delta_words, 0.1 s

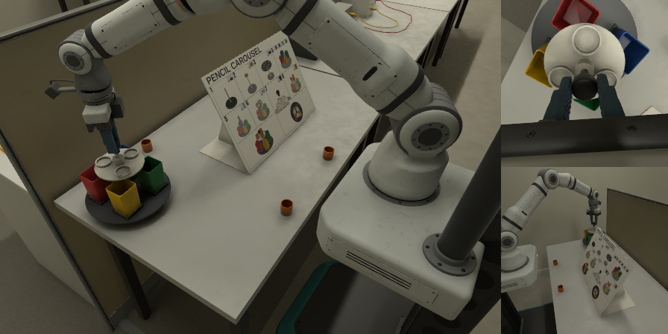R -327 513 671, 0 100 0, -13 0 99, 28. Base. Camera 703, 0 66 75, 100 1 0

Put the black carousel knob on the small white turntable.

R down 6 close 6 B500500500
